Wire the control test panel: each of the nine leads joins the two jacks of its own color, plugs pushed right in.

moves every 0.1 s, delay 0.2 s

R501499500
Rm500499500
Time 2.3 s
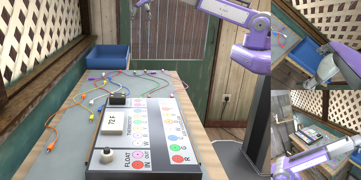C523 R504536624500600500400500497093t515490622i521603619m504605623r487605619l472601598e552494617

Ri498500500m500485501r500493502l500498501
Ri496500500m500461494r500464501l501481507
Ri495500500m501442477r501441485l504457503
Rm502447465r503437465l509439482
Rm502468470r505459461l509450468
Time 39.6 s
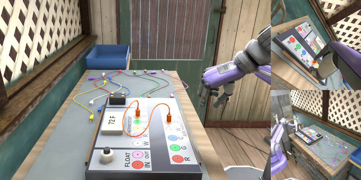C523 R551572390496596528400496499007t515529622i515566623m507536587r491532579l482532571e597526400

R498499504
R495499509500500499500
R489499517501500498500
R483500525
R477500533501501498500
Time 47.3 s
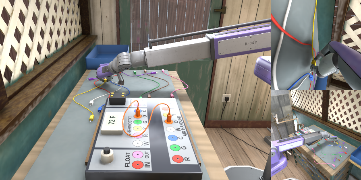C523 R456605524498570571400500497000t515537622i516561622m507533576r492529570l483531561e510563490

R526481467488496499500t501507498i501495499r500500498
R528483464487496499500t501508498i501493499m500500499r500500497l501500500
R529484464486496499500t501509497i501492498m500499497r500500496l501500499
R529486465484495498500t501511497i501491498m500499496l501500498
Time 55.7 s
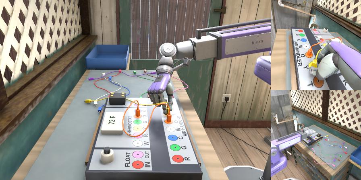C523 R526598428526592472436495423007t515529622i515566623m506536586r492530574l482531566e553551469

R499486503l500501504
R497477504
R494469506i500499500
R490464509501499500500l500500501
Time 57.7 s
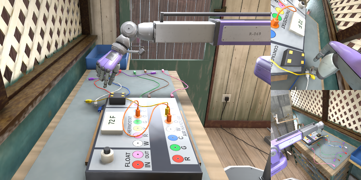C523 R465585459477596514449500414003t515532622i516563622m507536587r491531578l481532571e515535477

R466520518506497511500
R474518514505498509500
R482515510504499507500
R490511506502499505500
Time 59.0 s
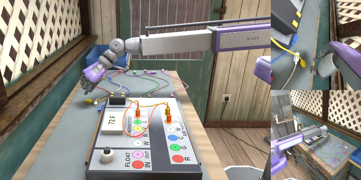C523 R445599469454585525453500412006t515530622i515565623m507536587r492531578l482532570e504552482

R504517499506502511500
R503516499505501509500t500503500i500498500
R502512500503501506500t500506500i500497500
R502509501
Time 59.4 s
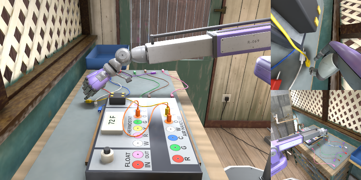C523 R445604469444577532451500413009t514528622i515567623m507536587r492531578l482532570e509559479

R501506501t500505500i500496500
R501503501t501505500i501495499
Ri501495499
Rt500504500
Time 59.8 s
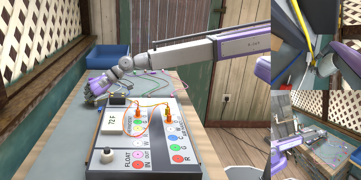C523 R445609469440573534450500413002t515534622i515564622m507536587r492531578l482532570e511565478

Rt500502499i500499500m500500499r500500499
Rt501507497i501495499m500499497r500499497l501500498
Rt501511495i501490498m500498496r500499496l501499496
Ri501489497m500498496r500499496l502499496
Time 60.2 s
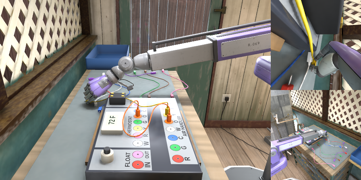C523 R445610469441573534450500413000t515536623i516561622m507536587r492531578l482532570e511565478

Rt501510496i501488497m500498496r500499496l502499496
Rt501511497i502488497m500498496r500499496l502499496
Rt502511496m500498496r500499496l501499496
Rt502512496m500499496r500499496l501499496
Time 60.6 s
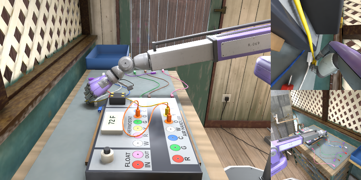C523 R445610469441573534450500413000t515537621i516560622m507534582r492530574l483531565e511565478

Rt502513495m500499496r500499496l500499496
Ri501491497m500499496r500499496l500500497
R501496501499500499500m500499496r500499496
R501492500498501497500m500499496r500499496l500501498
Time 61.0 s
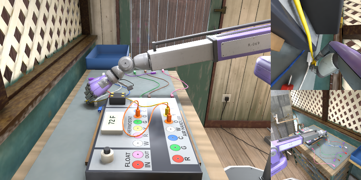C523 R445609469441573534450500413000t515536622i516559622m507532578r492529570l484530561e511565478

R504486496497502495500
R508482491496503494500i502489497m500500497r500500497
R512477486495504492500
R516475480494505490500
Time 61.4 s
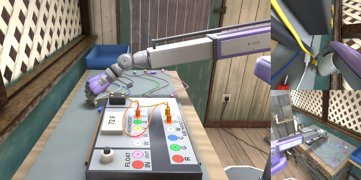C523 R446607468444576533449500414000t515537622i516560622m507531574r492528567l483531558e511562477

R520475475493505490500m500501498r500501498l501500500
R523477473492506489500
R523478473491506489500
R522479474491506488500
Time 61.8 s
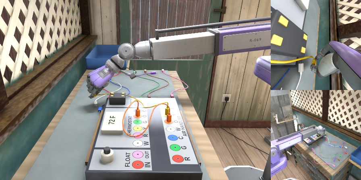C523 R453598460457585530443500418000t515537622i516560622m507532572r492528565l483531557e513550471

R521481474490506488500
R521482475490506488500
R521483476489506488500
R521484475489506489500
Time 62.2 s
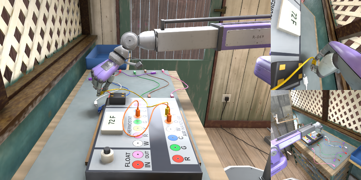C523 R463589448475595521436500423000t515537622i517560622m507533571r492529565l484531557e516540464

R521486476489506489500
R521486476489506489500
R520486476488506489500
R521487476488506490500
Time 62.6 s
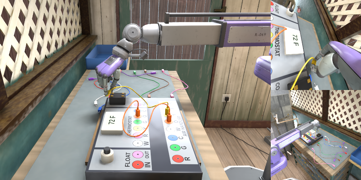C523 R472583436493600507429500430000t515537622i517560622m507533571r492529565l484531557e518533459

R521488477488506490500
R522488477488506490500
R521489477487506491500
R521491477487506491500
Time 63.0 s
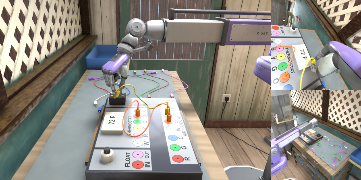C523 R482578425508599490423500437000t515537622i517560622m507533571r492529565l484531557e522530455

R521498477487506491500
R520506478488505492500
R518515482489505493500
R515522485491504494500
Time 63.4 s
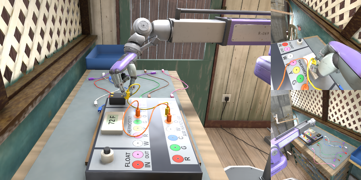C523 R491575414520594471417500444000t515537622i517560622m507533571r492529565l484531557e527530452

R511527489493503496500
R508527493495502498500
R505522497
R502515499
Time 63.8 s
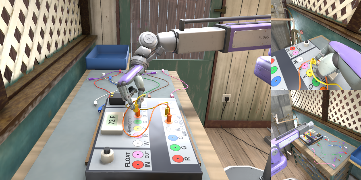C523 R497584406525587457414500449000t515537622i517560622m507533571r492529565l484531557e531541450

R501508501
R501504501
hold
hold
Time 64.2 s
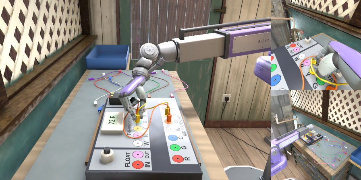C523 R498592405526586455413500450000t515537622i517560622m507533571r492529565l484531557e532548450

R501502503498500497500
R501504504497500495500
R501505503498500496500
R501504501500500499500
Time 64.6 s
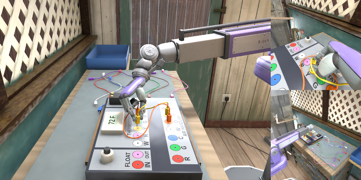C523 R498593405527585455413501450000t515537622i517560622m507533571r492529565l484531557e532549450

R502502500506500504500
R502500499513500508500
R503499499517500510500
R503499498518500510500
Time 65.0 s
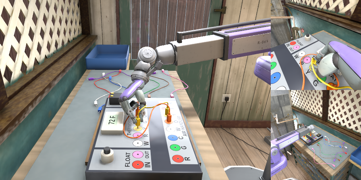C523 R499595405527587458413503450000t515537622i517560622m507533571r492529565l484531557e533549448

R503500498517500510500
R502500498516500509500
R501499500510500506500
hold
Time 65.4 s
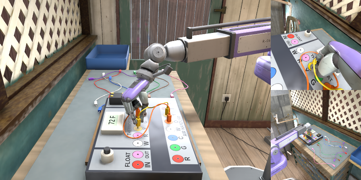C523 R499595405515597479413503451000t515537621i517560622m507533571r492529565l484531557e538545440

hold
hold
hold
R502501501500496501500t502516494i502484496l500500501
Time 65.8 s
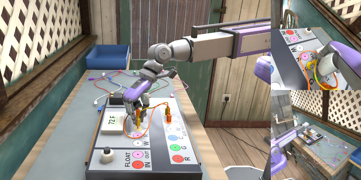C523 R499595405510599488413502451000t515537621i517561622m507533571r492529565l484531557e540544437

R502502501499493503500t504527486i505472489m500500502l500500502
R501504501498491503500t506538476i508460479m500500501
R501507502498490502500t506539476i508460478l501500501
R501508502499490501500t506538476m500500499r499500498
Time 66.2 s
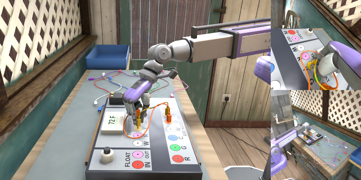C523 R499595405508599488416500446000t516538621i516560622m507533571r492529565l483531557e540544438

R501507502499491501500t507538475i509459477l501500500
R501508502500491500500t507539475
R500509501500490500500
R500510501500490500500
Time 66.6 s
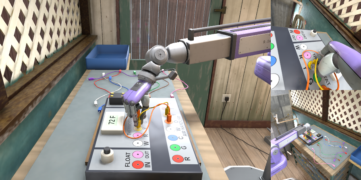C523 R499597405508599487424497435000t515539621i516560622m507533571r492529565l483531557e538547440

R500510501500491499500
R500510501500494499500
hold
hold
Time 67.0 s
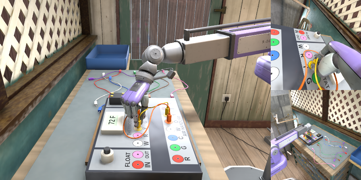C523 R499597405509599487433496426000t515540621i516560622m507533571r492529565l483531557e534547442

R499509501501492500500t507539475i509457476m500500499
R499508501501484500500t507539474i509457475
R499508501501481499500
R499509500501482499500
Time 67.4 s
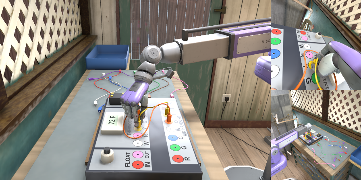C523 R499597405509599488438496422000t515540621i516561622m507533571r492529565l483531557e532547442

R500509500500488499500
R500507501500497500500
R501506501500507500500
R501506501500515500500
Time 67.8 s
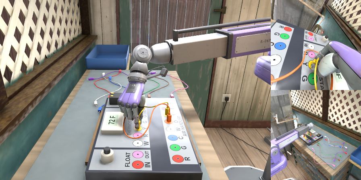C523 R499598405512599491458497409000t515540621i516560622m507533570r492529565l483531557e525548443

R501506501501518500500
R501506500501517500500
R501506500500511500500
hold
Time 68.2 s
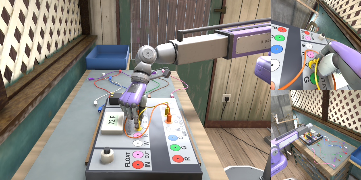C523 R499598405511599489443497418000t513540621i517561622m507533570r492529565l483531557e530548443

hold
R500505501
R500504501
R500506501
R500508501
R500510501
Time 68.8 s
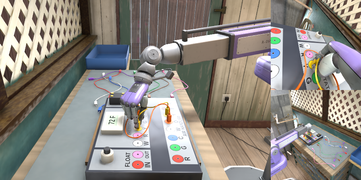C523 R499598405509599488435497424000t512540620i517560622m507533570r492529565l483531557e533548442

R500511500
R500511500
hold
hold
R500507500t509533481i507462481
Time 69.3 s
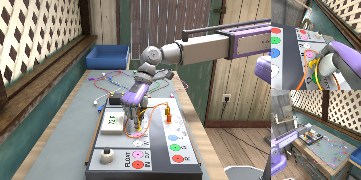C523 R499599405509599487435496424000t512541620i517561622m507533570r492529565l483531557e533548442

R500504500t507528486i505468486r500500498
R500501500t506524489i504472489
R500498501t506522490i504475491
R500498501t506520491i503477492
Rt506520492i503479493
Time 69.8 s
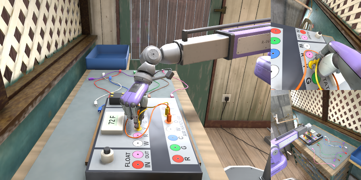C523 R499598405510599488435497424000t512539621i517560622m507533570r492529564l483531557e533548442

Rt506519492i503481493
Rt505518493i501481494
Rt505518493i502482494l500500501
Rt504511495i501487496m500500504r499500502l500500502
R501500501t503500499i499498500m500501511r499500503l500501508
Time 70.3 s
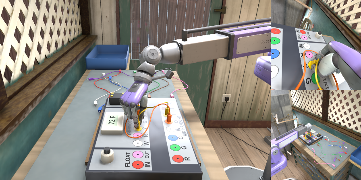C523 R499598405510599488435497424000t512539622i518560622m507533570r492529564l483531557e533547442

Rt502492500i498505501m500503512r499501509l500500510
R501500501t503491501i498506501m500504510l500502511
Rt503491501i498506501m499503508r500501505
Rt501496500i499503500r500501503
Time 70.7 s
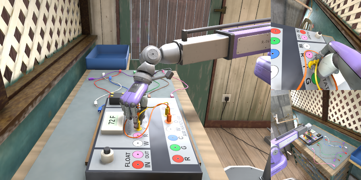C523 R499598405510599488435497424000t514534621i516562622m507534580r492529571l482530564e533547442

Rr500501503
R501497501m500500501l500501502
R500492502
R500484503r500501501
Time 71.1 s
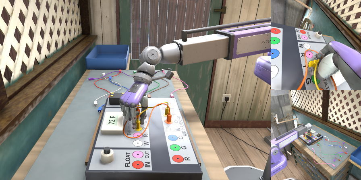C523 R499598405510599488435497424008t515529622i515566622m506536587r491531577l482532569e533547442

R499473504500501500500
R498465506500501499500
R496463510499502498500
R494465517498505497500t500503499i500501500r500500499
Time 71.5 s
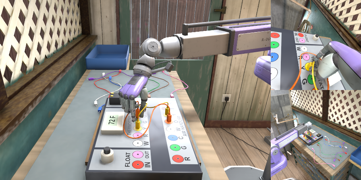C523 R498590406510599488435497424008t515529622i515566622m506536587r491532578l482533570e533542442

R491475526497508496500t500499500i500504500
R489486534496510494500t499500500i500502500
R488496540495512493500t500508498i501493499m500499498r500499498l501499499
R487502543494513494500t502520492i503479495m500498496r500499496l501499497
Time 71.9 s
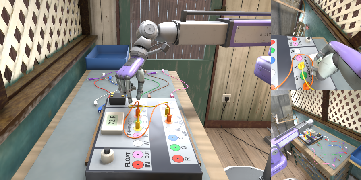C523 R495578414514598484428499430008t515530621i515568622m506536587r491532578l482533570e531531448

R486505545493514495500t504532485i505467488m500498496l501499496
R487506545492514495500t500491502i499508501m500500499r500500499l501500500
R487507545492514495500i498514503m500501503r500501502l500501502
R487508544492514496500i497514503l500501504
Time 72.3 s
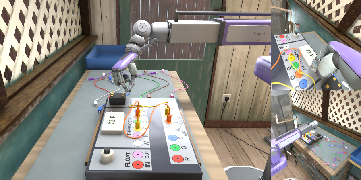C523 R489579432518594471416500446000t516544616i518553620m506535584r492531575l482532567e527532464

R487509544492514496500r500500502
R487509545491514497500
R487511545491514497500
R488513545492514498500
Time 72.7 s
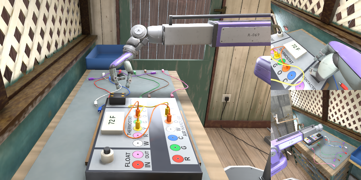C523 R483582450517588456407500464009t515528621i515567623m506536587r492532578l482532570e525538482

R487516545492514498500
R488520543491513499500
R488524542491513499500
R490526538492512499500
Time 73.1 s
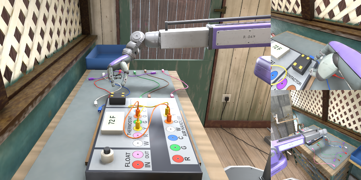C523 R477589469509581442401500484010t515527621i515568623m506536587r492531578l482532570e524546499

R492523530494510500500
R495519522496507500500
R498512512498504500500
R499507505
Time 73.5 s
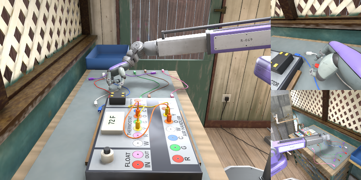C523 R471600484500573432400500501010t515527621i515568623m506536587r492531578l482532570e524561515

hold
R501500500
hold
hold
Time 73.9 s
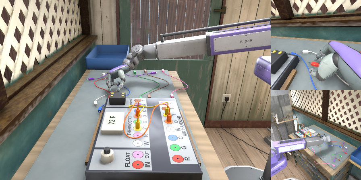C523 R471602485498573432400500503010t515527621i515568623m506536587r492531578l482532570e524563515

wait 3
R501498499
hold
R501499500
hold
hold
R500500500
R498502500
R495505500500499500500
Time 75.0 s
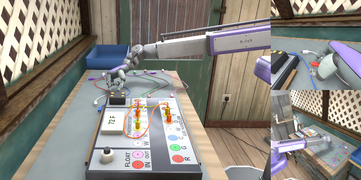C523 R471602485498573432400500503010t515527621i515568623m506536587r492531578l482532570e524563515

R492508500500498500500
R492510499
R494510500500499501500i500501500
R497509500t500504501i500498500
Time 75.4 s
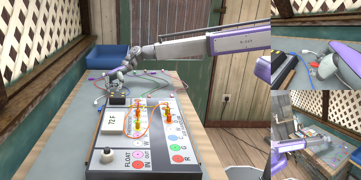C523 R469605485500573432400500501010t515527621i515568623m506536587r492531578l482532570e521565516

R499508500500499500500i500497500
R500506500
R501503501t500505500i501496500
Rt500505499i501495499
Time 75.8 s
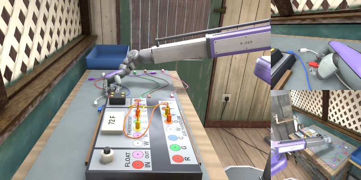C523 R467609485500573432400500500007t515530622i515567623m506536587r492531578l482532570e518569516

R501500500t499505499
Rt498505499i500496499
Ri499502501
Rt499504500i499506501
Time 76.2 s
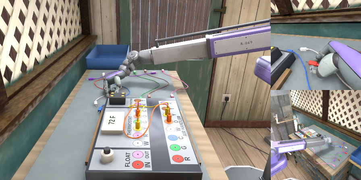C523 R467610485500573432400500499000t516534622i516561622m506536587r492531578l482532570e518570516

Rt499504499i500503501
Rt500510497i501494499m500499497r500499496l501499498
Rt500514495i502488498m500498496l501499496
Rm500498496r500499496l502499496
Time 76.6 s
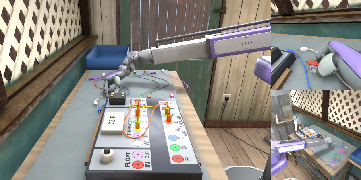C523 R467610485501573432400500499000t516535622i515565623m506536587r492531578l482532570e518570516

Rt499508498i500494499m501498496r500499496l502499496
Rt499507498i500496499m501498496r500499496l501499496
R501497500500501501500t499508498i500494499m501499496r500499496l501499496
R501494500501501501500m500499496r500499496
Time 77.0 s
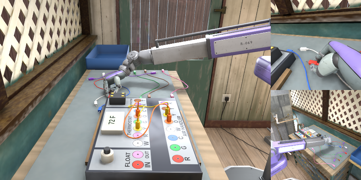C523 R467610485500573432400500499000t517538622i516561622m506534583r492530574l483531566e518570516

R500486503501502502500t500508497m500499496r500499496l501500498
R500479506501502502500m500499496r500499496
R499470511502503503500i501494499m500499496r500500496l500501499
R498462516502503503500
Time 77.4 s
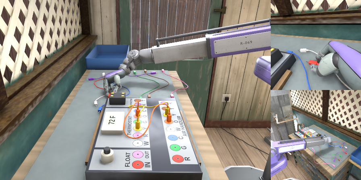C523 R466607485498574432400499501000t516538622i516562622m507533579r492529570l484530562e519568516

R497456521501503503500m500500497l500501499
R496454524501502503500m500500497r500500497
R495453527501502503500
R495452528501503503500
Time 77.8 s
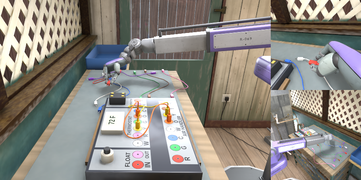C523 R465592492492575434400495505000t516538622i516562622m507532575r492529568l483531560e521555519

R495452527502503503500t501509497r499501498
R495452527502503504500t501511496i501492498m500500499r499500497l501500500
R495453527502503505500t501512496i501490498m500500498l501500499
R496452528502504505500t502513495i502487497r500500497
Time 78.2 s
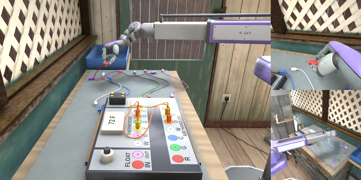C523 R462572503487576437401490509000t516538622i516562622m507532573r492529566l483531559e520538528

R496452527503504505500t502514494i502485496m500500498
R496452526503504505500t502516493i502484495
R495452527503503505500m500500499
R495452526503503505500
